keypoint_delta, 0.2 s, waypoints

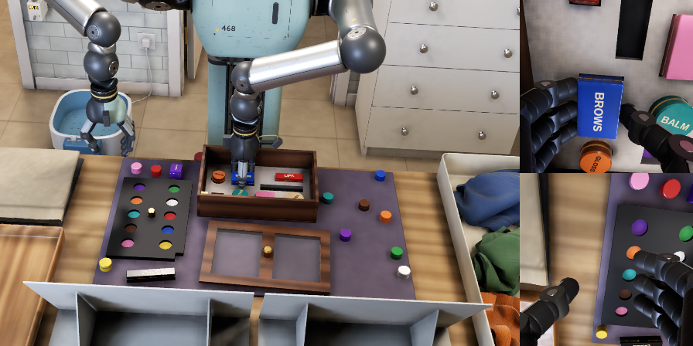R -300 1137 1406, 1 100 -1, 98 -1 18, 50, tips 0 -35 145, 23 33 146, 0 33 146, -23 33 146. L 25 1270 1465, 0 100 0, -2 0 -100, 34, tips 0 19 145, 23 -32 147, 0 -32 147, -23 -32 147. Base. Camera 1314, 4 65 76, 100 -6 0

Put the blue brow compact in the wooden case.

R500500499496500500505500502t500500500i500500500m500500500r500500500 L500501500500501515499501485t500495498i500503498m500503499r500503499 B500500500
